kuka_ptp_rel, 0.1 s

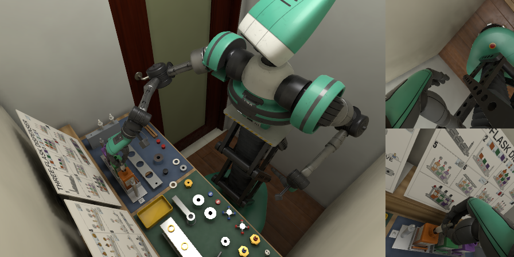R joints 55 47 -53 103 33 -85 61, 560 -234 1058, 4 -2 -100, 95 -32 4, 2, tips 15 39 125, 24 57 125, 6 54 125, -10 43 56, -22 42 51. L joints -57 16 9 135 -149 103 -89, 26 209 834, -37 -74 -56, 25 -66 71, 96, tips 15 12 123, 21 -106 124, 4 -106 125, -13 -107 122, -28 -104 102. Torso joints 369. Base. Camera 716 332 1846, -45 -47 -76, -72 70 0

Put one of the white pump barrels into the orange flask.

R: PTP_REL {A1 -0.54, A2 -0.03, A3 -0.23, A4 -0.27, A5 -0.46, A6 0.69, A7 0.21}
R: GRIP(0.0)
